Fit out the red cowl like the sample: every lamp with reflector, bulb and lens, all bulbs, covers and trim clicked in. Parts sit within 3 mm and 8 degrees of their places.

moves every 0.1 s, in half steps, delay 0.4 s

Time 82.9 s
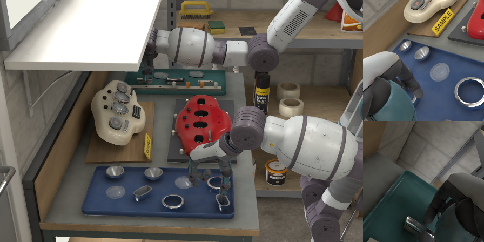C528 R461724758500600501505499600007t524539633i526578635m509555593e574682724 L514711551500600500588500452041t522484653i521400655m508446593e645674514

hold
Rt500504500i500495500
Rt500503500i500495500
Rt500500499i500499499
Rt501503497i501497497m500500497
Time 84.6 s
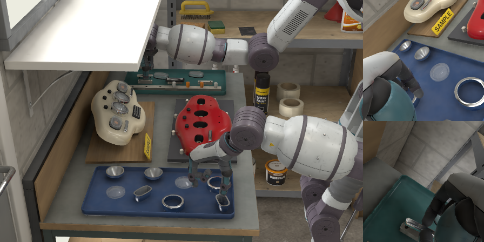C528 R461719758499600501505499600000t524544632i527572635m509554583e574682724 L514711551500600500588500452041t522484653i521400655m508446593e645674514

hold
R507488492500494500500
R517474481500486500500e527510516
R535460462502476500500
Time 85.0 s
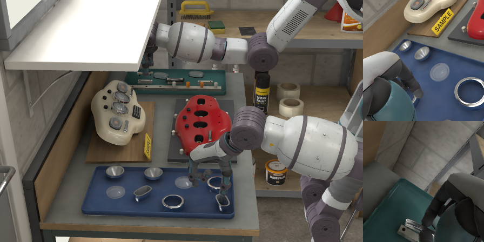C528 R461717758500600501505499600000t523544633i527571636m509555579e574682724 L514711551500600500588500452041t522484653i521400655m508446593e645674514

R550454447502468500500
R552466445500464500500
R545480451498464500500
R545492449498462500500
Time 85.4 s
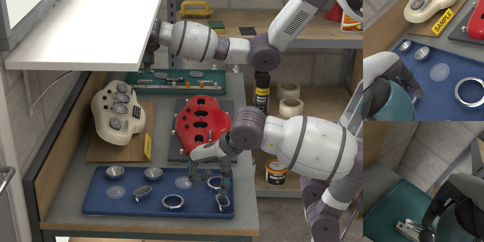C528 R464712754499600502496498600000t523544633i527571636m509555579e579684727 L514711551500600500588500452041t522484653i521400655m508446593e645674514

R552498443498462500500e575516525
R558502438498462500500
R562500436498462502500
R562502434500460502500
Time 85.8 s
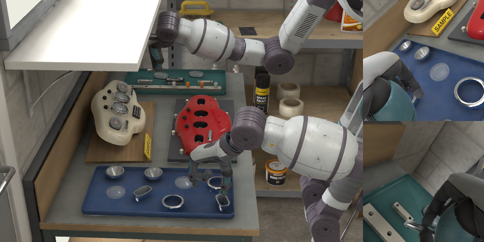C528 R473707744498600502473498596000t523544633i527571636m509555579e589688729 L514711551500600500588500452041t522484653i521400655m508446593e645674514

R562500434500460500500
R560500434498462500500e568500529
R561502434498462500500
R561502434498462500500
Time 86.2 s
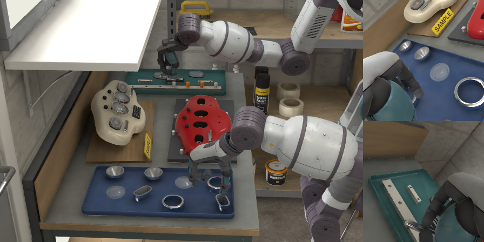C528 R485707731497600501447497585000t523544633i527571636m509555579e605691734 L514711551500600500588500452041t522484653i521400655m508446593e645674514

R560500434498462500500
R561500434498460502500t503507497i502492495m500501499
R560502436498460502500e556484538
R560502438498462500500e548480539
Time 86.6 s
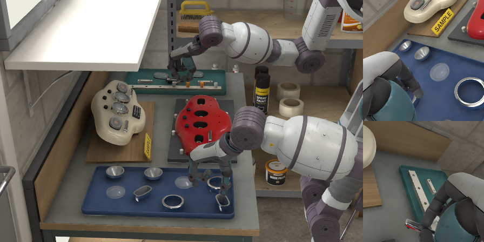C528 R498707717496600501426496567000t523544633i527571636m509555579e620691740 L514711551500600500588500452041t522484653i521400655m508446593e645674514

R556504440498462500500
R554510441498464500500
R552522445498468500500
R537526460498476500500
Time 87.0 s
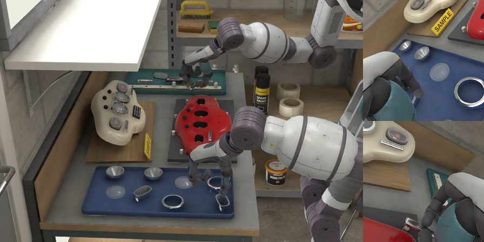C528 R512707702495600500409496540000t525544633i528571635m509556578e635688748 L514711551500600500588500452041t522484653i521400655m508446593e645674514

R520524477498486500500
R507516492498494500500
hold
hold
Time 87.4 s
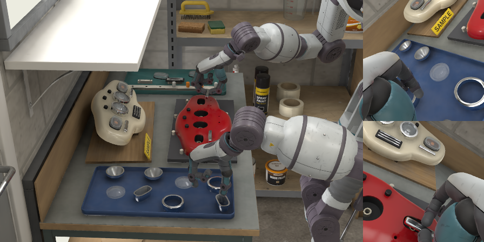C528 R522710691495600499402495520000t525544633i528571635m509556578e641685752 L514711551500600500588500452041t522484653i521400655m508446593e645674514

hold
R500504502500492500500
R498508502502484500500
R498506502502488500500
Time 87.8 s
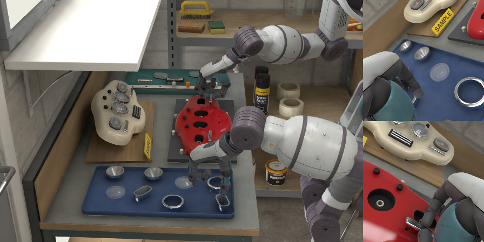C528 R523712690495600498401495516000t525544633i528571635m509556578e644684753 L514711551500600500588500452041t522484653i521400655m508446593e645674514

R500504500
R500504498
R500506500
R500508500
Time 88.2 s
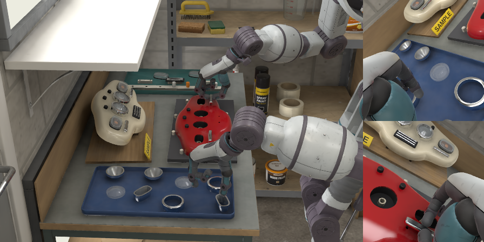C528 R523713690495600499401495509000t525544633i528571635m509556578e643683756 L514711551500600500588500452041t522484653i521400655m508446593e645674514

R500510500
hold
hold
hold
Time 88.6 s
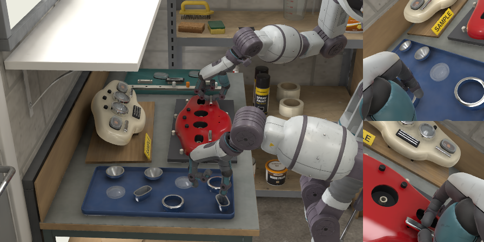C528 R523714690495600499400495508000t525544633i528571635m509556578e643682757 L514711551500600500588500452041t522484653i521400655m508446593e645674514

R500506500
hold
R500504500
R498500498
hold
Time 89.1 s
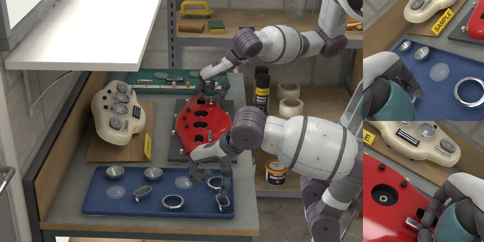C528 R523715690495600499400495509000t525544633i528571635m509556578e644682757 L514711551500600500588500452041t522484653i521400655m508446593e645674514

R500498498
R502498498
R502500500
hold
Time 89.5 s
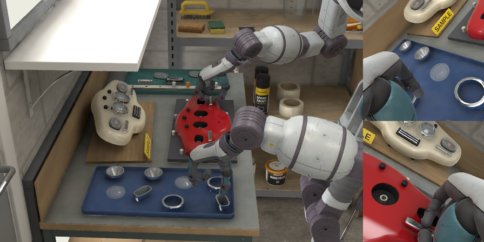C528 R523715690495600499400495509000t525544633i528571635m509556578e644682756 L514711551500600500588500452041t522484653i521400655m508446593e645674514

R500500502
R500500502
R498500502
R498500500
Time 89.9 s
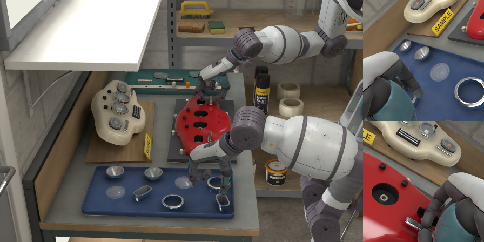C528 R523715690495600499400495509000t525544633i528571635m509556578e644682756 L514711551500600500588500452041t522484653i521400655m508446593e645674514

R498500498
hold
R502500498
R504500498
R504502500
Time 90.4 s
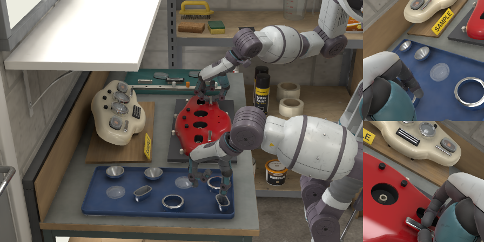C528 R523715690495600499400495509000t525544633i528571635m509556578e644682757 L514711551500600500588500452041t522484653i521400655m508446593e645674514

R502502502
R500502502
R498502502
hold
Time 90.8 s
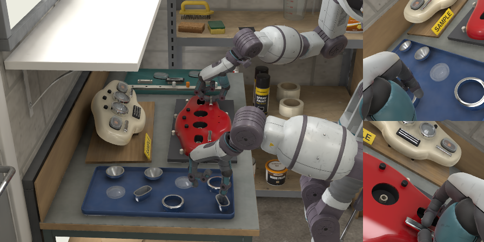C528 R523715690495600499400495509000t525544633i528571635m509556578e644682756 L514711551500600500588500452041t522484653i521400655m508446593e645674514

hold
hold
Rt500504498i500496498
R500498500t501500500i500499500
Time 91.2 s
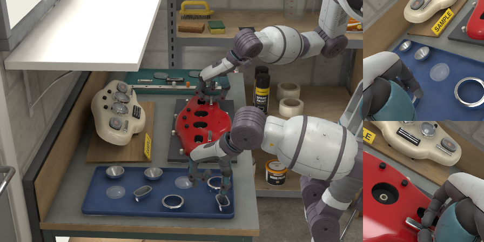C528 R523716690495600499400495509000t525544633i528571635m509556578e644682756 L514711551500600500588500452041t522484653i521400655m508446593e645674514

Rt500499500i500501500
Rt500499500
Rt500499500i500501500
Rt500499500i500502500
Rt500497500i500503500
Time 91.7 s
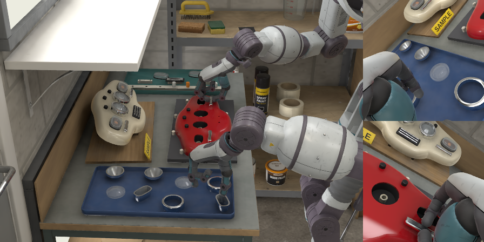C528 R523715690495600499400495509000t525543633i527571635m509556578e644682756 L514711551500600500588500452041t522484653i521400655m508446593e645674514

Rt500498500m500499504
Ri499502500m500499507
Rt499500500m500500507
Rm500500508
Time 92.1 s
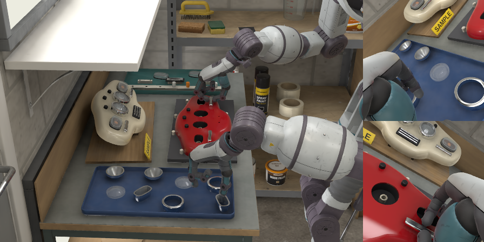C528 R523715690495600499400495509003t525542633i527573635m509556578e644682757 L514711551500600500588500452041t522484653i521400655m508446593e645674514

Rm500500507
R500496500m500499506
R500490500e494498506
R498488498502502498500e484500503
